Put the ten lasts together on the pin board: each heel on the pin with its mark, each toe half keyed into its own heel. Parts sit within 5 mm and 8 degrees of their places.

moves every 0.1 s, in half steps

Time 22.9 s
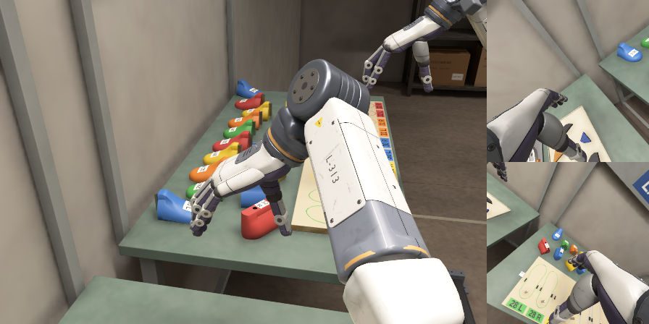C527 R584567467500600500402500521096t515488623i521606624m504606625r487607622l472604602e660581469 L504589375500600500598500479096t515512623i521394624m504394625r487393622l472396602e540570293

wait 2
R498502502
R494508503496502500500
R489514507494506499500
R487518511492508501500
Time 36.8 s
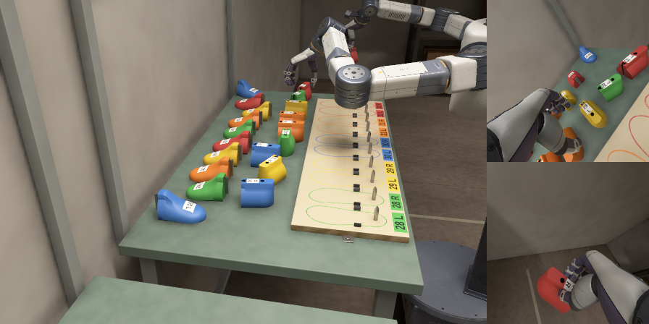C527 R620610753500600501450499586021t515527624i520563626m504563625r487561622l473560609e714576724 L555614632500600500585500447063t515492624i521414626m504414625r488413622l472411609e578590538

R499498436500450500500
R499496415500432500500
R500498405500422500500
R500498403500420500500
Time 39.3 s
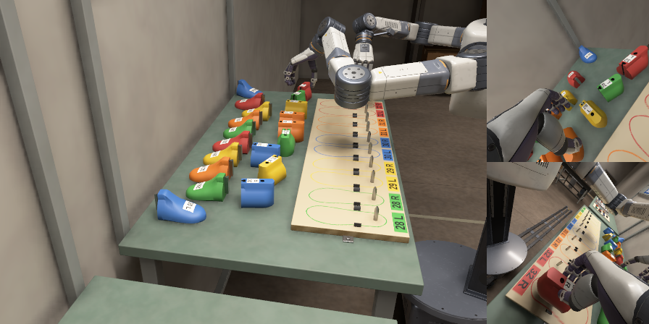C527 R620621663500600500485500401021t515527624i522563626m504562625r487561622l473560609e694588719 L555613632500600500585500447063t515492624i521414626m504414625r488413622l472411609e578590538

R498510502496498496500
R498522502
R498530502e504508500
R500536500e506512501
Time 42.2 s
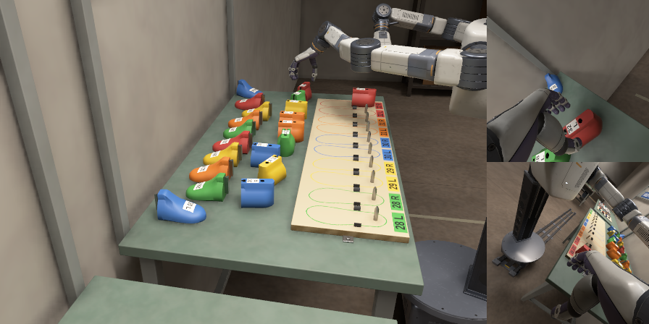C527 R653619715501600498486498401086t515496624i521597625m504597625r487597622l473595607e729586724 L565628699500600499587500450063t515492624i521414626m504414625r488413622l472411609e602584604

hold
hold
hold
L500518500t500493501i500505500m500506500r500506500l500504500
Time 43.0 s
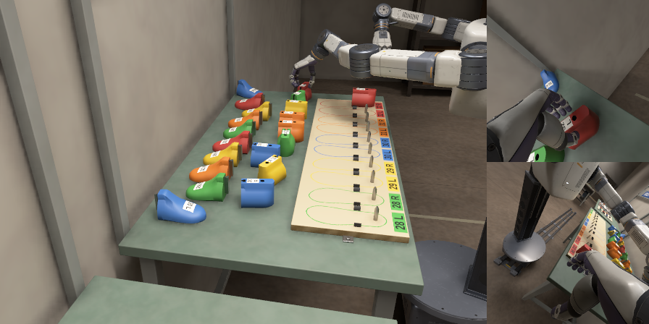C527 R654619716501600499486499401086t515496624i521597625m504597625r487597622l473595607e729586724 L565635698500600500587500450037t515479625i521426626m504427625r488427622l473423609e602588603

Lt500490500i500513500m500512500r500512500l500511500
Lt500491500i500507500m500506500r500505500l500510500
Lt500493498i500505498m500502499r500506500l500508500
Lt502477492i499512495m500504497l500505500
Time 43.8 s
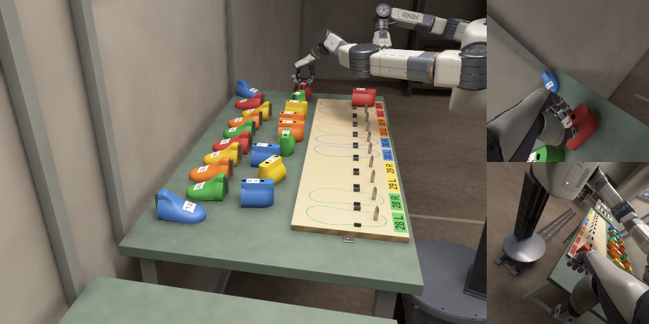C527 R654619716501600499486499401086t515496624i521597625m504597625r487597622l473595607e729586724 L565633698500600500587500450020t517471624i520435626m503436625r488439622l472439609e601587603

Re502500500 L505408494500502500500e491444493
L521400476500512500500t501464483i500524491e467432466
L539410454500526500500t500466485i498522492m500509497e445448436
L557438434500544500500t500468487i498521493m500508497r500505498e431476410
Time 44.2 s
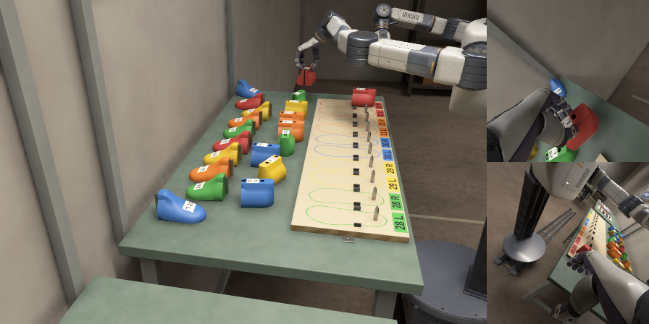C527 R654619716501600499486499401086t515496624i521597625m504597625r487597622l473595607e729586724 L568617695500600500584501445021t517471624i522435626m504436625r488438622l472439609e595576596

L567462419500556500500t499470488i498520493e430496398
L574482411498562498500t499472489i498519493m500507497
L578492412498564498500t499474489i499518493r500504498
L580498412500564498500t498475490i500518494
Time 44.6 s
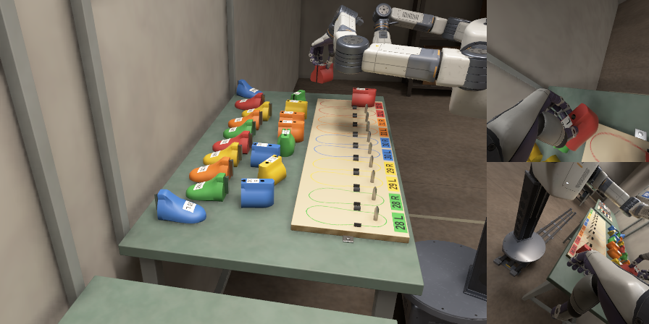C527 R654619716501600499486499401086t515496624i521597625m504597625r487597622l473595607e729586724 L584609677499600500552501415021t517472624i521435626m504436625r487439622l472439609e583577575

L578500412500564498500t499473490
L578500412500564498500t501466486i499520493m501508497
L578502412498564500500t502464484i499521492
L578504412498566500500
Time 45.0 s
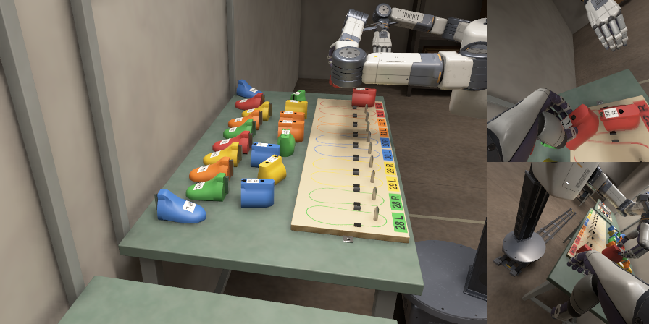C527 R654619716501600499486499401086t515496624i521597625m504597625r487597622l473595607e729586724 L600610659499600501510501400021t516472624i522436626m504436625r487438621l472439609e578582558

L575512416498562498500i498521492
L566528425500548498500
L555546438500532498500t501465485r501505498
L532548463500516498500
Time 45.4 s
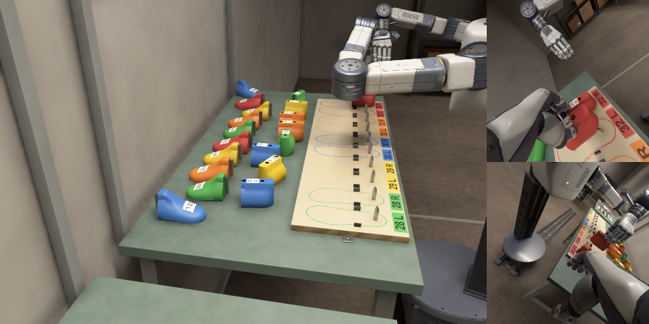C527 R654619716501600499486499401086t515496624i521597625m504597625r487597622l473595607e729586724 L614615644499600501476501403021t516472624i520435626m504436625r487438621l472439609e578588547

L513542487t501466485i500521492
L502524500t501467486
hold
Li499520493r500504499
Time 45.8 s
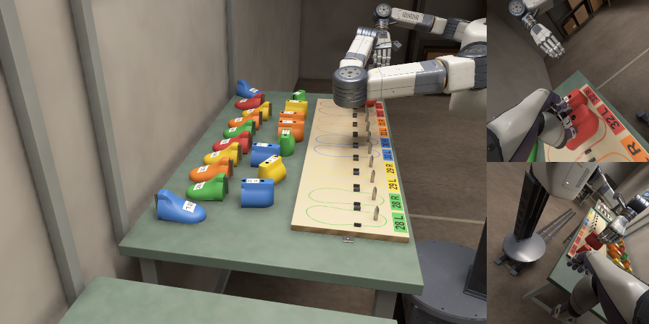C527 R654619716501600499486499401086t515496624i521597625m504597625r487597622l473595607e729586724 L616621643500600501474501404021t516472624i521436626m504436625r488437621l472439609e578592545

hold
Lt501468487
L498502498500502498500
L497506494502504496500
L497516492502504496500t500469488i499519493m500508497r501505498
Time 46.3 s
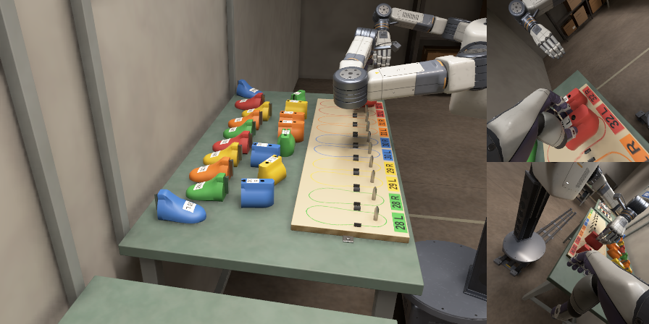C527 R654619716501600499486499401086t515496624i521597625m504597625r487597622l473595607e729586724 L615621642501600501472501404021t515472624i521435626m504436625r487437622l472439609e578593544

L499526494
L500534498
L500536500
L500532500
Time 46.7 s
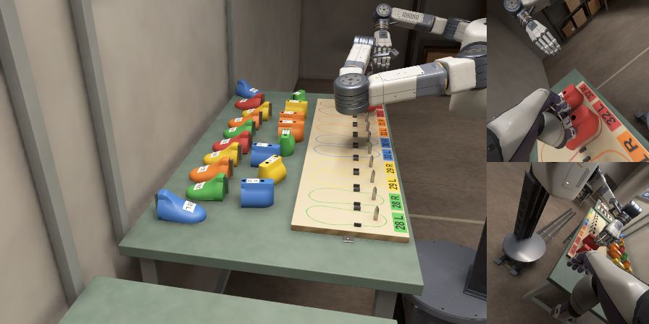C527 R654619716501600499486499401086t515496624i521597625m504597625r487597622l473595607e729586724 L615628641502600502471502404021t515472624i522436626m504436625r488437621l472439609e579597542

L500522500e500506496
L500510500e500500500
Le500500500
hold
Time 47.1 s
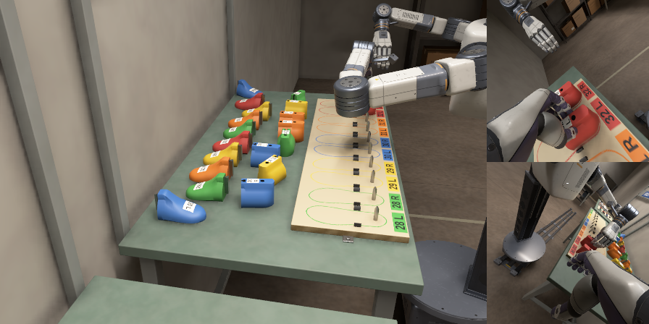C527 R654619716501600499486499401086t515496624i521597625m504597625r487597622l473595607e729586724 L615631641502600502471502404021t515472624i522436626m504436625r488437621l472439609e579598542

R500500500
hold
L500500500t501476492i499514496m500506498r500503499
Lt500492498i500505499m500502499r500501500
L500494500t500501500i500499500m500499500r500499500l500499500
L500474500t500503500i500497500m500497500r500497500l500496500
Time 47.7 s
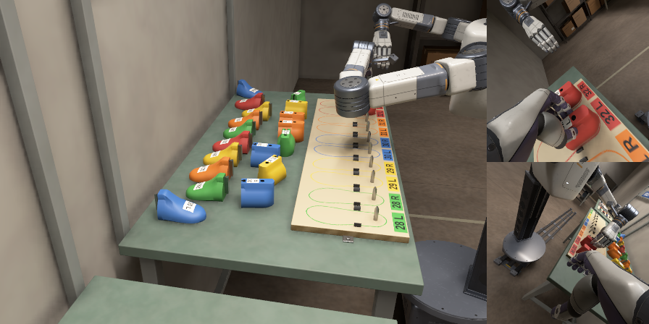C527 R654619716501600499486499401086t515496624i521597625m504597625r487597622l473595607e729586724 L615631641502600502471502404024t515474624i522435626m504435625r488436622l472438609e579598542

L494454503500498500500t500504500i500495500m500495500r500495500l500494500
L468446517500486500500t500515499i500484499m500484499r500485500l500482500
L438452534500470500500t500518500i500481499m500483500r500480500l498477500
L412468547500452500500m500485500l500482500e496466520
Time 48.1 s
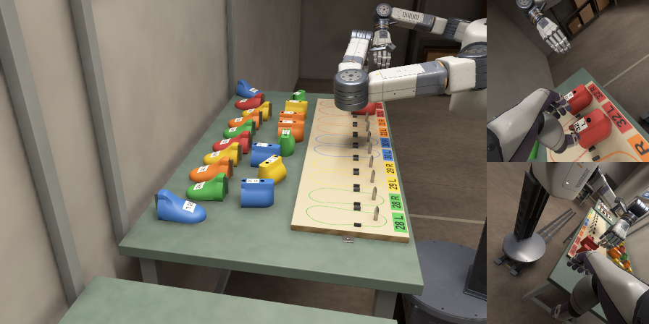C527 R654619716501600499486499401086t515496624i521597625m504597625r487597622l473595607e729586724 L609621645502600502481502402051t515487624i522420625m504421625r488422622l472420610e578593544

L402484552498438502500t500506500i499494500r500491500l501492499e497474526
L400494554498432502500r500497500l502498499e500482536
L400498554498432502500e503488547
L398500555500432502500l500499500e505486551
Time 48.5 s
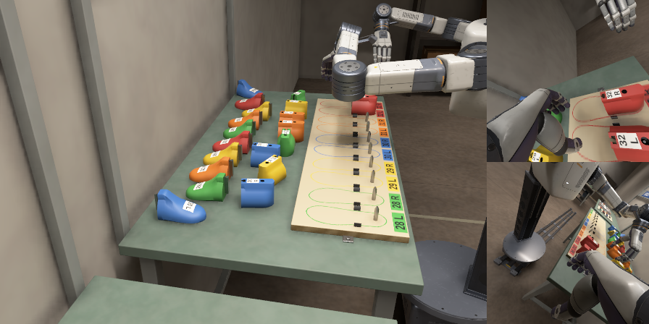C527 R654619716501600499486499401086t515496624i521597625m504597625r487597622l473595607e729586724 L588619655501600501526501403064t515493624i521414625m504414625r488413622l473412609e578588551

L398504555500432502500e508484559
L398506555500432502500
L402514554498434500500
L410528549498446500500
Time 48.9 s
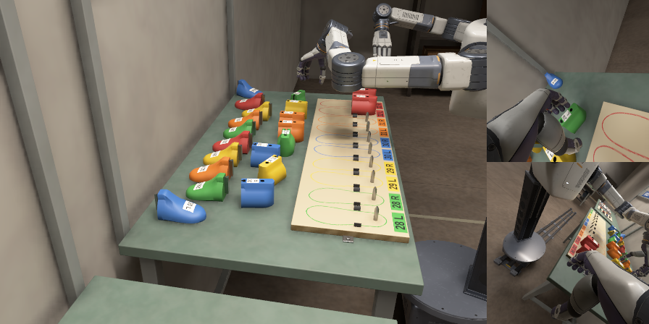C527 R654619716501600499486499401086t515496624i521597625m504597625r487597622l473595607e729586724 L567620666501600501567500426064t515493624i521414625m504414625r488413622l472411609e580586565

L423542540500462502500
L453548525500480502500
L481542510
L496528502
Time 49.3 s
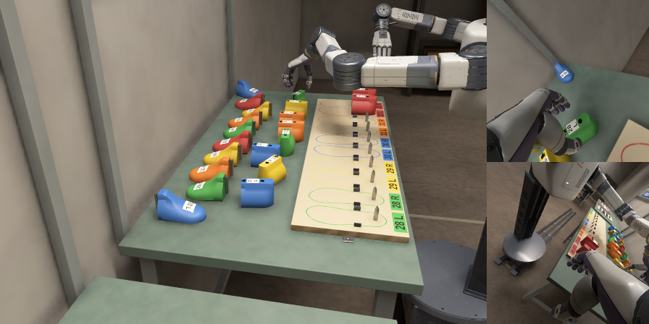C527 R654619716501600499486499401086t515496624i521597625m504597625r487597622l473595607e729586724 L557628671501600500579499439064t515493624i521414625m504414625r488413622l472411609e583589573

hold
hold
hold
L502520498500502502500t500487500i500512500m500512500r500512500l500511500e498504496
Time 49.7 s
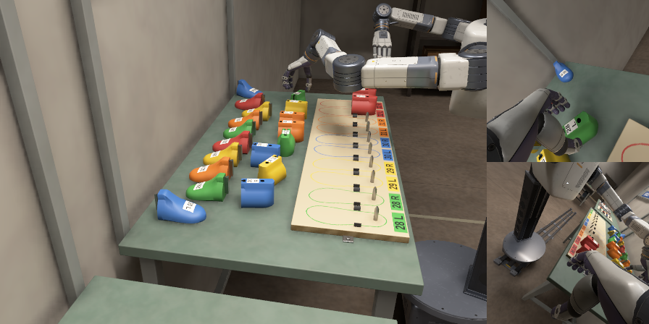C527 R654619716501600499486499401086t515496624i521597625m504597625r487597622l473595607e729586724 L556629671500600500579500439064t515493624i521414625m504414625r488413622l472411609e583590573

L502536498e499510492
L500536498t500488500i500512500m500512500r500512500l500509499
L500520500t500490500i500512500m500512500r500512500l500509499
L500508500t500491500i500512500m500512500r500513500l500511500
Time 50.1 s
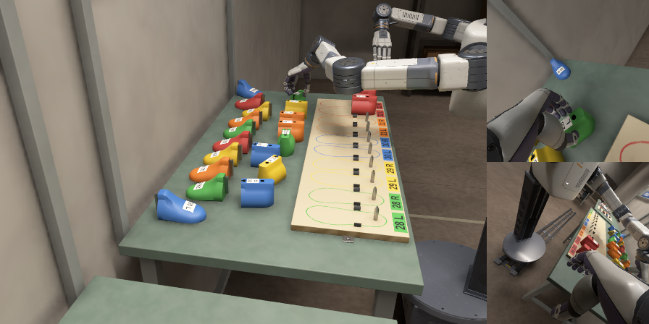C527 R654619716501600499486499401086t515496624i521597625m504597625r487597622l473595607e729586724 L557636671500600500579500439034t515478624i521429626m504429625r488429622l473425609e583592572

Lt500491500i500506500m500510500r500506500l500512500
Lt500492500i500501500r500505499l500505500
Lt501494498i500505498m500501499r500505500l500505500
Lt502479493i500514496m500505497
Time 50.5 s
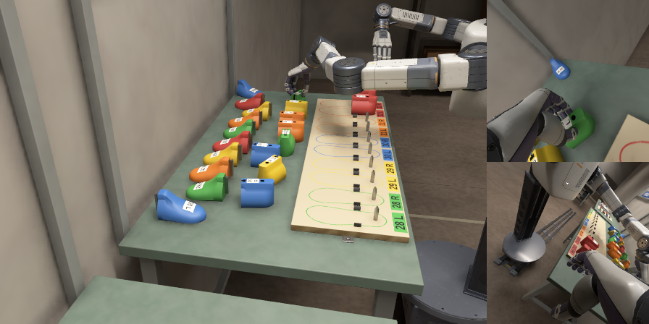C527 R654619716501600499486499401086t515496624i521597625m504597625r487597622l473595607e729586724 L557636671500600500579500439023t515473625i521434626m504435626r487437622l472436609e583592572

L500500500t504465484i499522492m501510495r500505498
L500486500t504462482i499522491m501510495r501507497
L500470500t503461482i499524491m501512496l500503500
L500440500t502462482i500525490r501505498
